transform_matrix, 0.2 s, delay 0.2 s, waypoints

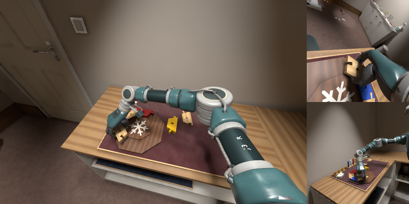R 461 193 70, 0 -1 -100, -58 81 -1, 48, tips 15 15 125, 24 77 125, 6 77 125, -10 43 56, -22 42 51. Base. Camera 136 4 607, 72 4 -70, 5 -100 0
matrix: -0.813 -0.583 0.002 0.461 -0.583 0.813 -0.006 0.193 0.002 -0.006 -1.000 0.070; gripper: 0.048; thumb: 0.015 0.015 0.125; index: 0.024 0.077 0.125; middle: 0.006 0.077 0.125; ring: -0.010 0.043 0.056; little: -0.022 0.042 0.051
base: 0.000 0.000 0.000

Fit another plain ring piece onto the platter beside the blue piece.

matrix: -0.806 -0.591 0.005 0.460 -0.591 0.806 -0.007 0.191 0.000 -0.009 -1.000 0.065; gripper: 0.033; thumb: 0.018 0.050 0.115; index: 0.022 0.059 0.122; middle: 0.006 0.059 0.120; little: -0.021 0.042 0.051
base: 0.000 -0.001 0.000
